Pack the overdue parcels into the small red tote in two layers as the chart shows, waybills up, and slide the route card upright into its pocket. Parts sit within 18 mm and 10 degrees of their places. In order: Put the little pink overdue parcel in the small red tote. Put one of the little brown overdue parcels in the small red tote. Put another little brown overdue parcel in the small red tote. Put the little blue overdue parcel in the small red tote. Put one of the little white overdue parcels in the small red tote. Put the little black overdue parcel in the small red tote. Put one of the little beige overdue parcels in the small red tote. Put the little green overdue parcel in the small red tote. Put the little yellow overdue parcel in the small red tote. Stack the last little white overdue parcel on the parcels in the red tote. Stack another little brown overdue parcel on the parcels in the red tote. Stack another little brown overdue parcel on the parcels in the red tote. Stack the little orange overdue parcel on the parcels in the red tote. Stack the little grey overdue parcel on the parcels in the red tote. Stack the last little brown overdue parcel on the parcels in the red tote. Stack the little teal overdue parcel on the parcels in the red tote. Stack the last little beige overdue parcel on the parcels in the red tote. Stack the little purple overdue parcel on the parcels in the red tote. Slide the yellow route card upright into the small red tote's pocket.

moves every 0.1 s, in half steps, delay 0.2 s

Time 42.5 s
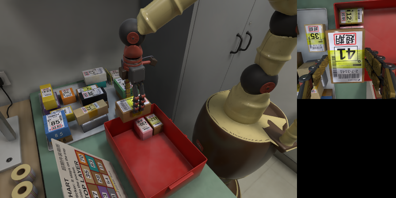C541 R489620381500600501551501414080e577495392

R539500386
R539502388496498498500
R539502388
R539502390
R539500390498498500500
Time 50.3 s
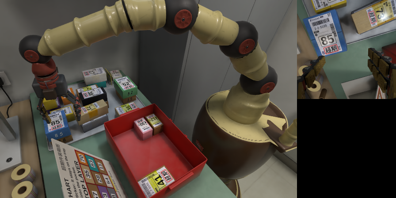C541 R419631370502600500595498530096e520536383

R465500520500484502500
R484496509
R498496502500498502500
hold
hold
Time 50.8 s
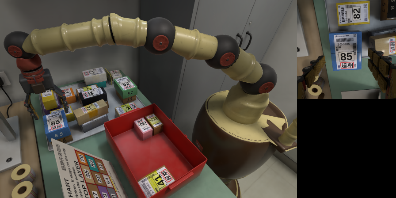C541 R405632377501600500588499548096e510552386

hold
hold
R506498498
R508496496
hold
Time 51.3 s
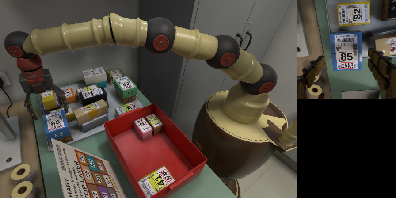C541 R405632377501600500588499548096e510552386

hold
R504498500
hold
R504506500
R506520502
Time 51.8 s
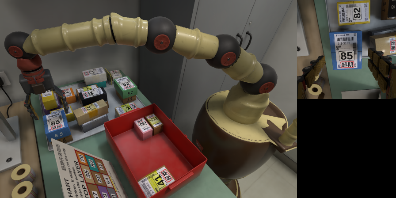C541 R406631377501600500588499548096e510551386

R506534502
R504540502
R502536500500500502484
R504530500
R504516498
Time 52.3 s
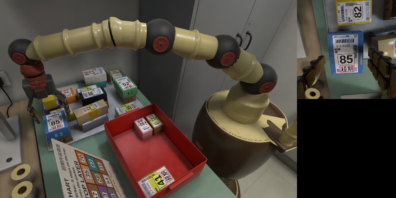C541 R406638377501600500588499548096e510553386

hold
hold
R504496500
hold
R504496500500500500493
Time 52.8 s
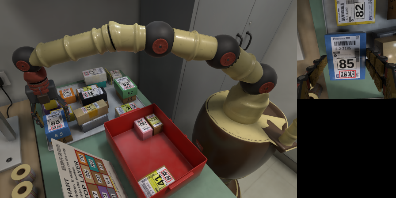C541 R406643377500600500588500548086e510554386

R504496500500500500504
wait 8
R506494502
hold
hold
hold
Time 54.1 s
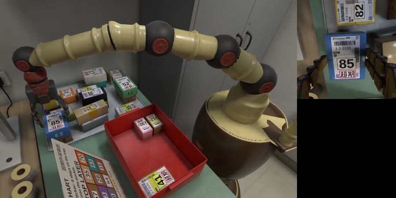C541 R406643377500600500588499548086e510554386

R502472498
R504446498
R504410500
R512396499500502500500
R536400498500512500500
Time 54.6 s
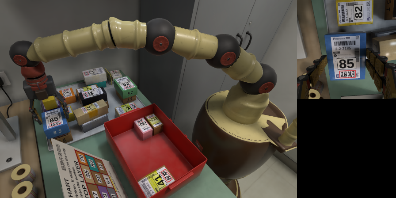C541 R406636377500600500588500548086e510552386

R566426495500524500500
R592460492500532500500
R600480492500536498500
R604498491500538498500
R600500492500540498500
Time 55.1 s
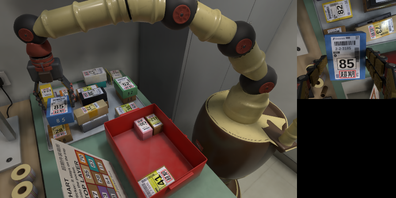C541 R420619376499600500595501532086e522532386

R602500491500540498500
R602496493500538498500
R604498493500538498500
R602498493500538496500
R602498493500538496500
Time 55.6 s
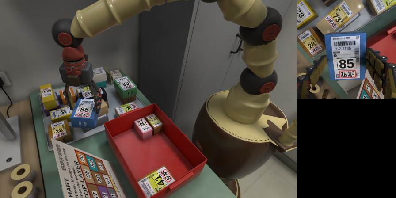C541 R445620374499600500600501497086e542513386

R600498494500538498500
R602498493500540498500
R602498493498540498500
R602498493498538498500
R602498495500538498500
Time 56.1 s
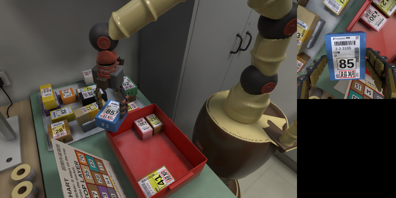C541 R471620372500600501593501463086e561502387

R600498494500538498500
R600498494500538498500
R602498495500538498500
R600498496500538498500
R592500496498534498500
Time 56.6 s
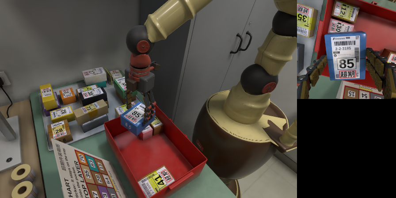C541 R496621371499600500575501433086e581494388

R578500496498530498500
R556498497500522498500
R538496498500516498500
R520496499
hold
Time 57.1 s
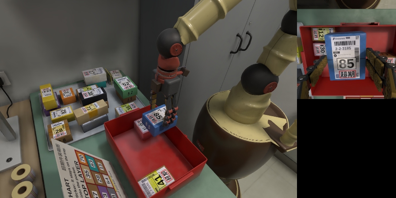C541 R516621369500600501555501416086e598491391

hold
hold
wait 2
R500496504
hold
R500498504
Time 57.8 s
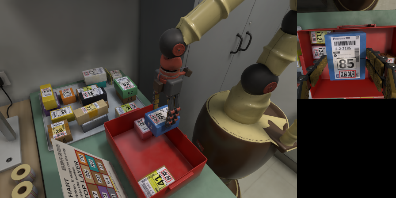C541 R518621369500600500553500415086e600491391

hold
hold
R502506498
R502518496
R502534496
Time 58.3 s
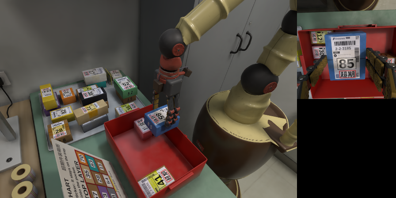C541 R517622369500600500553500415086e599491391

R500544500
R502556502e455512486
R502564502e449514486
R502568502e447520484
R502566504e449524486
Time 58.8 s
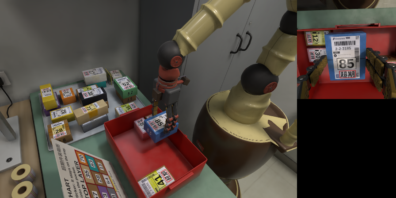C541 R517631368501600500553500415086e593493389

R502558504
R502548504
R504538506
R504530506500502500514
R504516504500502500505
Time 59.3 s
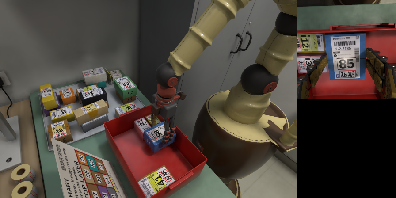C541 R517648369501600500553500415086e581498386

R502502502500500500500
hold
hold
R500498502
hold
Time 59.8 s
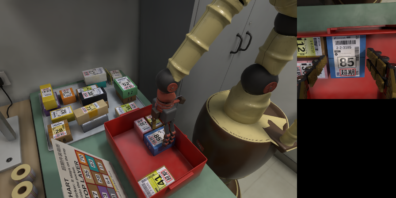C541 R518652369501600501553500415093e578499385

hold
hold
R502472502
R502444502
R500410502
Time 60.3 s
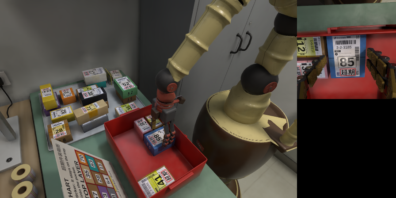C541 R518653369501600500553500415091e578499385

R498394506500500500503
R481400525
R460422548
R437456573500502498500
R426484585500502498503
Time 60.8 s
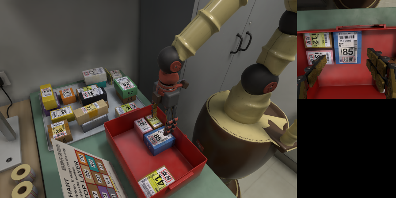C541 R517632371500600500553500415091e592492390

R422502594502504500496
R422504594
R424502594
R424500594502502502506
R422502594
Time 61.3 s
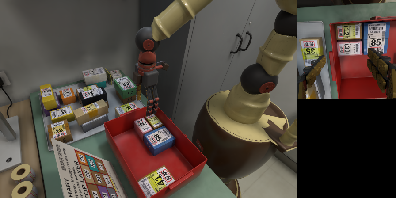C541 R498627391501600499551499414094e581494394

R422502594
R422502592502502500500
R424502592
R424502592502502502500
R424502592
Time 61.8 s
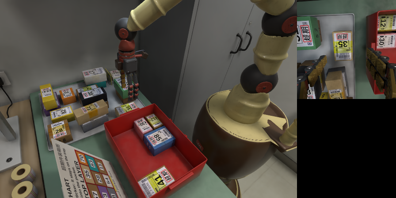C541 R479628414501600499550499413090e564500402

R424502592502502502500
R424502592502504502500
R424502590
R424502590
R424502590504502502500
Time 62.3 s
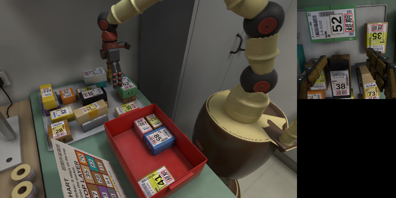C541 R459629437501600499548498412090e548511413

R426502589
R426502589502502502500
R426502587
R432502581502502502500
R441502569
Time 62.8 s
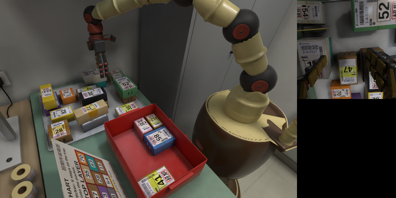C541 R439630460502600500547499412090e532527425

R456500550502502504500
R471498533
R489496517
hold
hold
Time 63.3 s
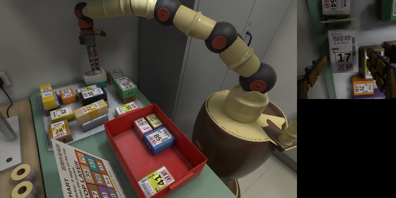C541 R424631476501600500546499411090e520546434

hold
hold
hold
R502496498
R502496496
hold
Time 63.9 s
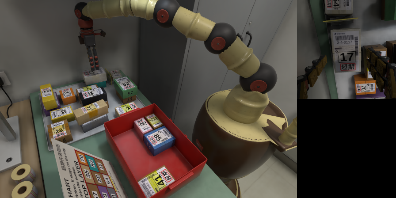C541 R424631477500600500546500411090e520547435

hold
hold
R504512498
R504528498
R504540498
R502538498500500500484
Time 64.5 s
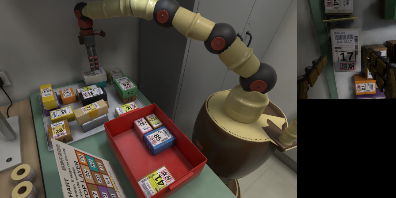C541 R424632476500600500546500411090e520547435

R504534498
R504526498
hold
R504500498
hold
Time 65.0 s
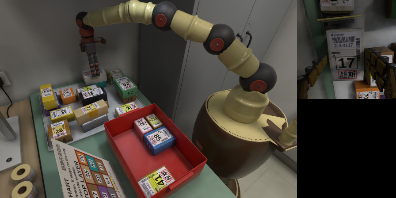C541 R424642476501600500546500411088e519551435

hold
hold
R504496498500500500493
R504494498
R504494498500500500504
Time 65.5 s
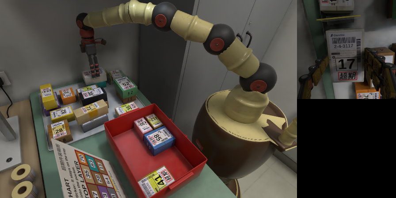C541 R424642476501600500546500411080e519551435

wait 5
R504472498
R504446498
R504410498
R508396492
R519400469
R533424442
